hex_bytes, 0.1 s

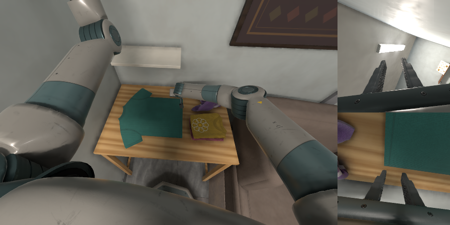R 77 711 654, 4 82 57, -100 0 7, 40. L -312 -249 266, -4 -51 -86, -48 76 -43, 40. Base. Head 14 54. Camera 764, 0 82 58, 100 0 0

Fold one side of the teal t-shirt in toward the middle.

800800800800800800AFA7EA7167B696681B71AAFB800800800800800
